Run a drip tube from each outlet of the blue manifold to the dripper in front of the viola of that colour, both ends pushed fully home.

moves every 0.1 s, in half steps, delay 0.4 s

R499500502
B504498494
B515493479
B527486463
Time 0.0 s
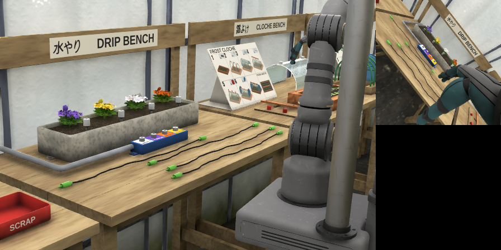C515 R592562669500600500414500551081t513490603i518589604m503590605e583532589

B534483454
B531484458
B519490472
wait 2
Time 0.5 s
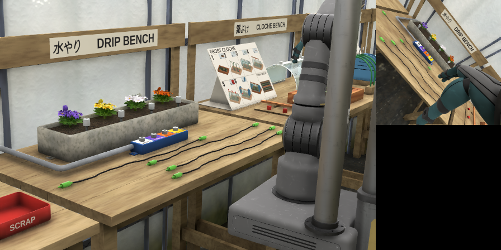C515 R595562677500600500419500558081t513490603i518589604m503590605e579532599

hold
hold
hold
hold
hold
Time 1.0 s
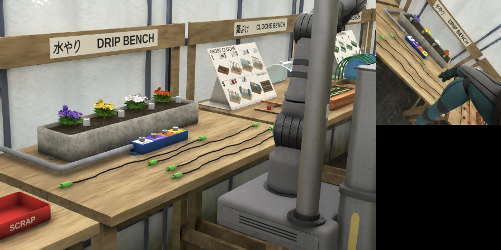C515 R598562680500600500422500562081t513490603i518589604m503590605e578532604

hold
Ri501500500
Rm501500500
Ri502500500m502500500
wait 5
R467506500t500505501i500492501m500494500
R434512500t500511501i500486501m500489500
R392520500t500512501i500487500m500488500
R367526499t500512500i500489500m500488500
R354532499t500511500i500488500m500488500
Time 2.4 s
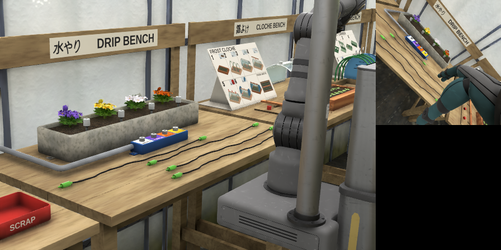C515 R598562681500600500422500562081t513490603i520588604m505589605e577532603

R353532498t500512500i500488500m500488500
R353532498499500502500t500512500i500488500m500488500
R353532498t500511500i500495500m500489500
R350532498t500508500i500496500m500495500
R352532499t500503500m500496500
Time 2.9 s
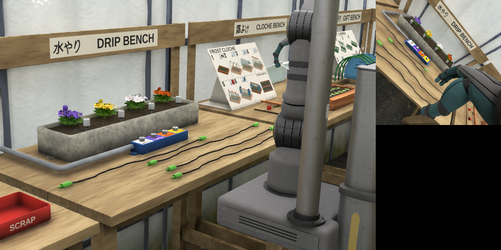C515 R572568680500600500422500562049t513507605i520567605m505571605e569530592

R353532498t500503499i500497499m500497499
R357532496t501515496i499491498m500491497
R357536486499500502500t500505499i500498500m500498499
R359538477t501512497i499495499m500495499
R360540463t499493502i501504501m500504502
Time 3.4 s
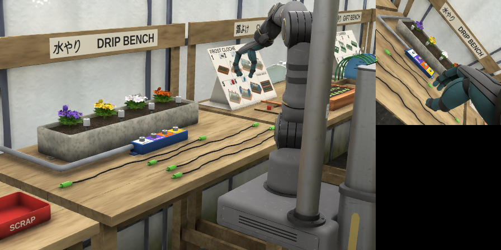C515 R541575679500600499422500562027t513519605i520559605m505559605e567530588

R361542454
R363544448
R365544449499502502500
R368542449i500501500
R368540449
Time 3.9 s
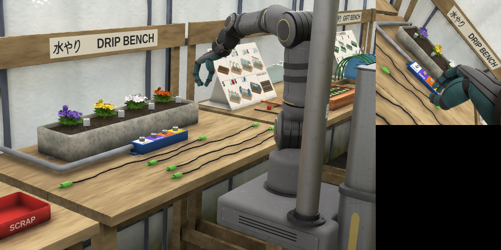C515 R506584674500600499422501562015t513527603i520554605m505555605e565530592

R366542447e462522579
R365544449
R365544449
R366544447499500502500
R374546438
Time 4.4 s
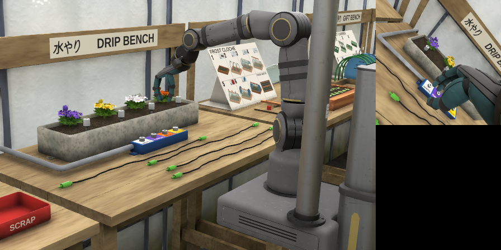C515 R475594661500600498422501563024t512521605i520557605m505557605e560533606

R385546426499502502500
R401548409
R415548394
R424548386
R428546384
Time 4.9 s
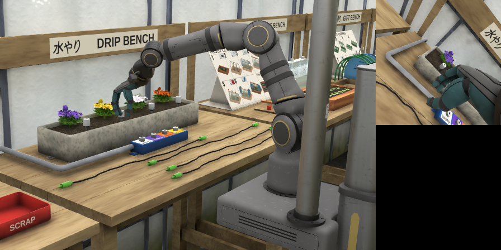C515 R445604648500600497422502562024t512521605i520558605m505557605e540543616

R430546388
R433548393e435556460
R446550416e446556468
R464550442
R482534471499500502500
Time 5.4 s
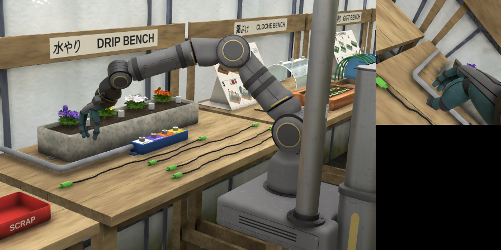C515 R427614625499600497422501563024t512521605i520558605m505557605e526550610

hold
R500502500
hold
hold
hold
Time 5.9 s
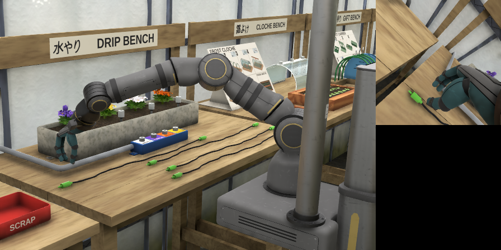C515 R416625607499600497423501563024t512521605i520558605m505557605e515561603

hold
R502496504
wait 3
R502526504
R502552507
R504574508
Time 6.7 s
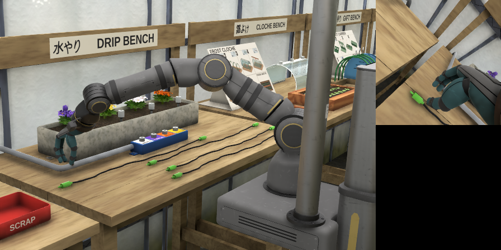C515 R416625607499600497423501563024t512521605i520558605m505557605e515561603

R504574505
R502562504
R502544501
R500524503
hold
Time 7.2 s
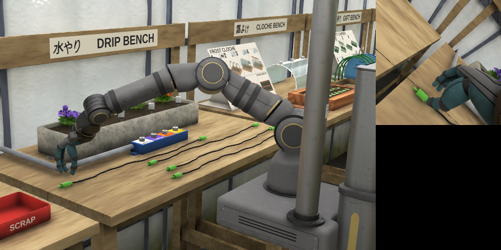C515 R416635608499600497423501563024t512521605i520558605m505557605e514563603

R502502501
hold
Rm500501500
Rt501504500i500498500m500498500
Rt501506500i500495500m500496500
hold
Rt500506500i500495500m500496500
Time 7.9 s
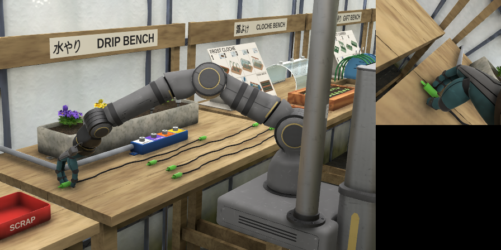C515 R416642608499600497423501563023t512521605i520558605m505557605e512567603

Rt500506499i500495500m500496500
Rt500506499i500495500m500496500
Rt500503499i500498500m500496500
Rt500501500i499500500m500496500
Ri499499500m500499500
Rt501509498i499495499m500498499
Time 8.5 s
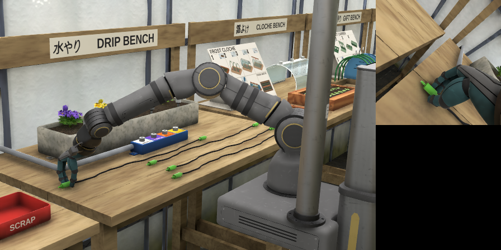C515 R416642608499600497423501563011t513527605i520551606m505551605e512566603

Rt502516494i499491497m500495497
Rt502521492i498489496m500493496
R502500501i498488496m499491496
R502494501
R502486501
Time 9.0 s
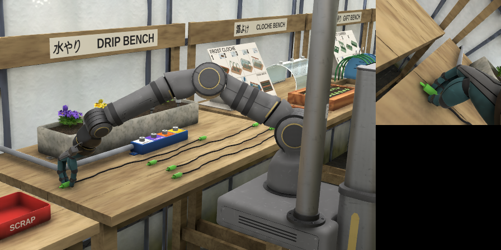C515 R416642608498600497423501563009t512528605i520550606m505549605e512566603

R502468501
R502452501
R502446501
R502452501
R500468503
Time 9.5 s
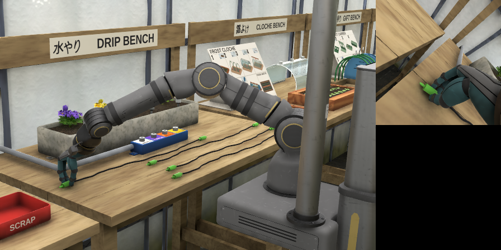C515 R416641608499600497423501563007t512529604i521549606m505548605e512566603

R502484501
hold
hold
hold
R500468513506498499500
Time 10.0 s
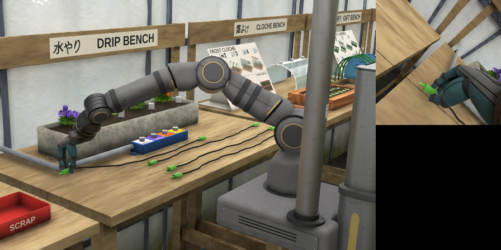C515 R416632608499600497423501563007t512529604i521549606m505548605e514562603

R500438526514496498500
R501408554529490495500
R503400575543486490500
R502396592554482489500
R503406598561480486500
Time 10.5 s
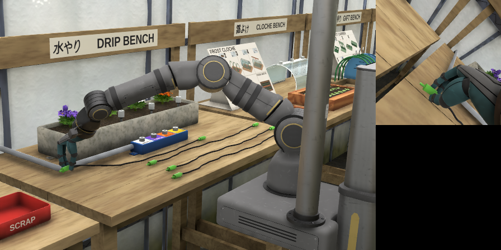C515 R416627610499600500422499562007t512529604i521549606m505548605e515561603

R504432594564478486500
R503460588568478484500e503496500
R503482581569476485500e504494498
R503490578571476487500e502496497
R504490576571476487500
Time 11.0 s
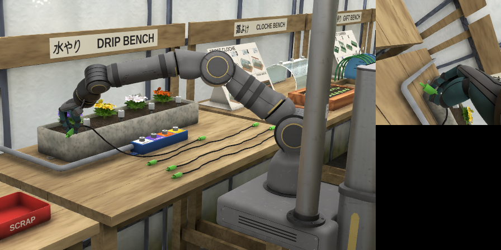C515 R417605631505591540413484547007t512529604i521549606m505548605e517558602

R505490579572476485500
R507490589571476484500
R506490600569476485500
R506490616567478486500
R506496620561480486500
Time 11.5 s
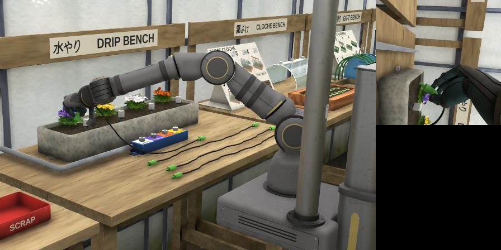C515 R417601648502560580405476521007t512529604i521549606m505548605e517557602

R505516595545484491500
R504534556526490495500
R502530524
R501514508506498499500
hold
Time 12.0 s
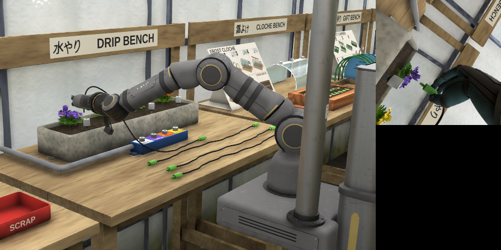C515 R418599675490510599402484492007t512529604i521549606m505548605e515562606

hold
hold
hold
R503506500
R503512500
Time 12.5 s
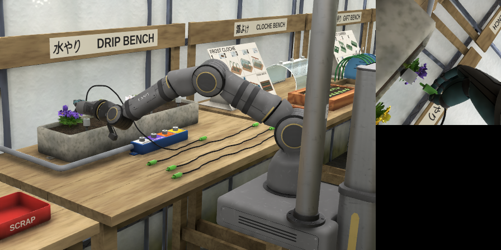C515 R418603678488504599402485488007t512529604i521549606m505548605e514565607

R503516500
R502512501
R502510501
R502510501
R502510501
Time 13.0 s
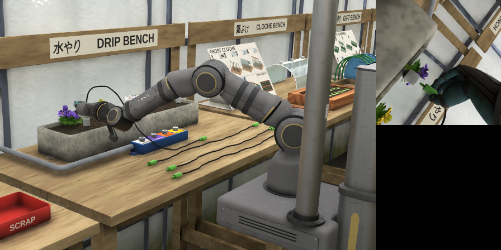C515 R418605678488504599402485488007t512529604i521549606m505548605e513566607

R502512501
R502514501
R502516501498500499500
hold
R500512503
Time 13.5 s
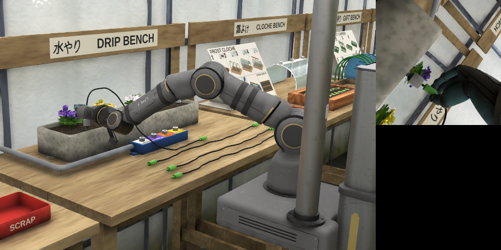C515 R418607678488504599402485488007t511529604i520549606m505548605e513567608

hold
hold
hold
hold
R502510501t506527487i497485493m500487493
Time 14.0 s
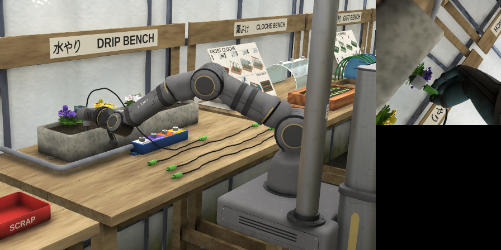C515 R418608678488504599402485488007t510529604i520549606m504548605e512568608

R503514502t506531484i496483492m500486492
R503520502
R505526504
R505532504
R505538504
R505542504
R505540504
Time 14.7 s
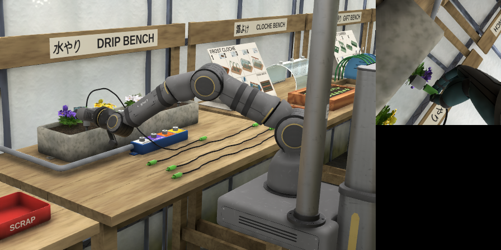C515 R418608678488504599402484488006t510530604i515549605m507548605e512568608

R505540504
hold
hold
hold
R503512502t512527487i502482493m498483492
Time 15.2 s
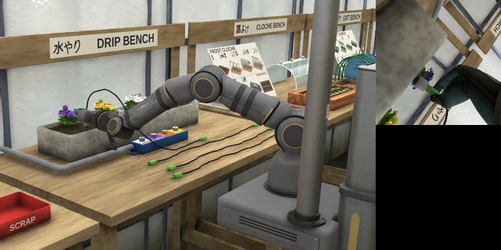C515 R418610678487503599402484488007t508531603i515550606m506551605e512570608

R502502501t511526489m498484493
R502494501t511525489i501484493m496485493
R502490501t509524489i499485494m495485493
R503490502t509524489
Rt507524490
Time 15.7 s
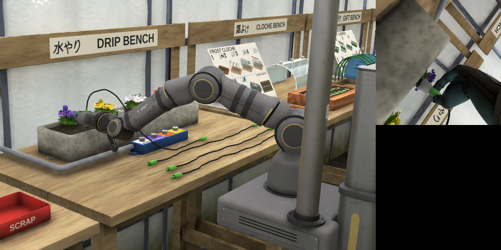C515 R418611678488504599402484488007t506531603i519550606m509551606e512570608

hold
Rt503524490m499487494
hold
Rt502518493i496488496m500490496
Rt501506498i499496499m500497499
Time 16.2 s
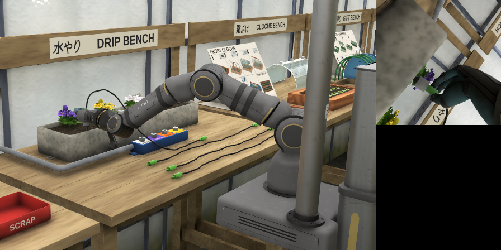C515 R418609678488505599402485489007t510531604i522550606m505550606e512568608

Rt500499500i500501500m500500499
R502500501t500499500m500501500
Rt500498500i500501500m500501500
Rt500498500i500502500m500502500
Rt501494500i500506499m500505499
Rt502493500i499507499m500507499
Rt502494500i498505499m500504499
Rt502497500i498501500m500501500
Rm500499500
hold
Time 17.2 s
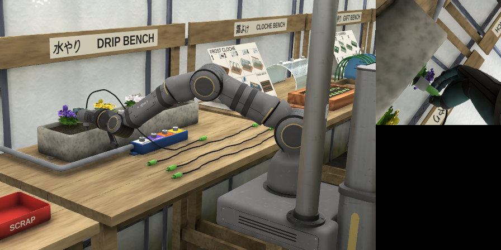C515 R418609678488505599402486489020t511524604i522556606m506557606e512568608

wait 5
R502500501e503500512
Re511498529
R502500501e517500543
Re518504549
Re519508550
Re519510550
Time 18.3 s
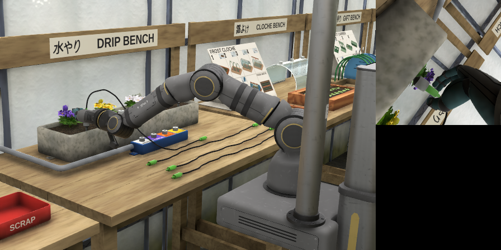C515 R418610678488505599402486489024t512521604i520558606m506558605e513568610

Re521514549
R501498498e520516546
R506490476500498500500
R510482447498496499500
R522472441490478493500
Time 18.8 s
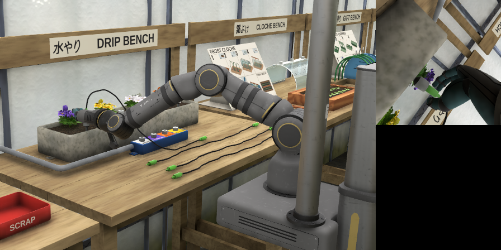C515 R418610678488505599402486489024t512521604i520558606m506558605e517570621

R536474457479460484500
R539480482479458481500
R530492493482468484500e561456522
R513522490487476485500e551514562
R508510496490482490500e568564608
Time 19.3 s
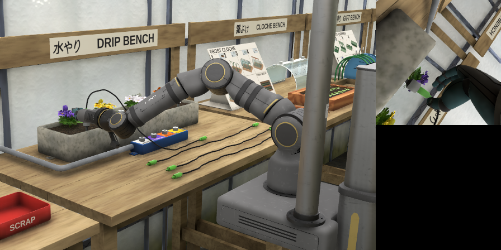C515 R419607670484507598402487485024t512521604i520558606m506558605e521565624

R512486507492484497500e572568603
R516466515493486500500e561534562
R515478509492484497500e540502523
R512492504492484494500
R519494505487472487500e541490512
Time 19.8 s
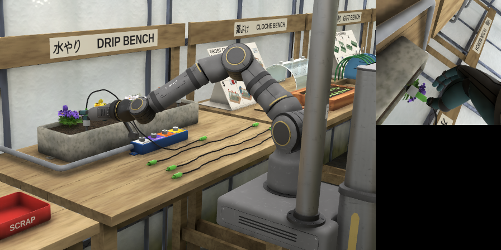C515 R424608666462523590408496462024t512521604i520558606m506558605e536560634

R531490506477456480500e554482509
R541486506471440475500
R542482507468434476500e516448467
R544480506468434473500e481450455
R546478505468436473500e458474463
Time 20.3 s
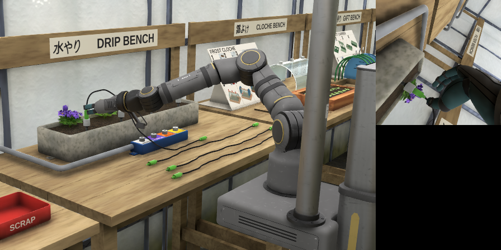C515 R427604668451530582413496450024t512521604i520558606m506558605e547563643

R560488498477436467500e456496479
R577504489488434463500e460506487
R590514478499434459500e461508488
R595520475503434457500e458510485
R595522472506434456500e455514483
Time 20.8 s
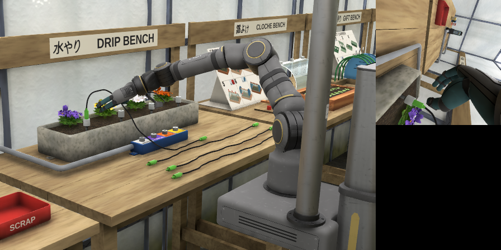C515 R436601668429557542446495416024t512521604i520558606m506558605e549554637

R592522472506434456500e454518485
R590522471506434456500e458520485
R590522471506434456500e461516485
R589522473507436458500e466510482
R587524476512436459500e466500472
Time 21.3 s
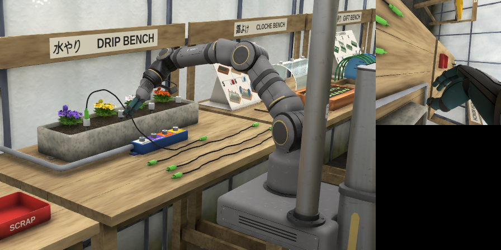C515 R455605662439579505494502400024t512521604i520558606m506558605e541556634

R580522488516434462500e462498461
R570522501522434464500e455496447
R560520511525438471500e450496437
R549516512524446476500e451496427
R534508511518462483500e462498441
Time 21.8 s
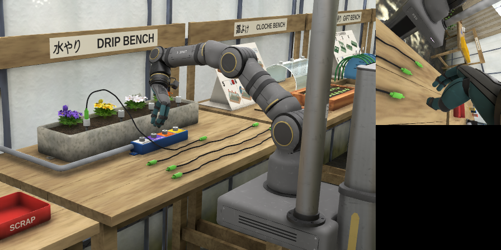C515 R479611655473595486548501413024t512521604i520558606m506558605e531558628

Re478500466
hold
hold
hold
B500499500
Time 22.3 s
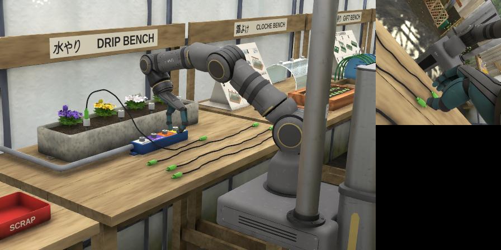C515 R491615657495600495578501438024t512521604i520558606m506558605e523557617

B502492500
B505481500
B508469500
B511458501
B513449501
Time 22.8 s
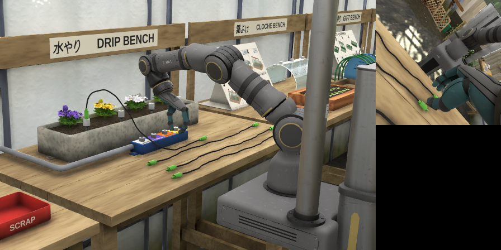C515 R492615658496600497580501440024t512521604i520558606m506558605e523557616

B515441501
B516436501
B517434501
B517434501
B516436500
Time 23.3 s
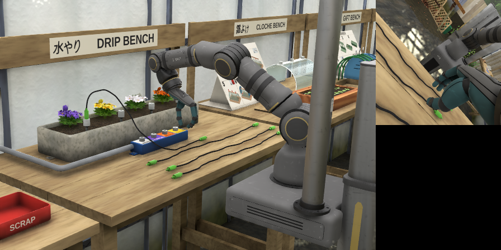C515 R501615679496600496580501440024t512521604i520558606m506558605e532557637

B515440500
B513447501
B511455501
B509466501
B506478500
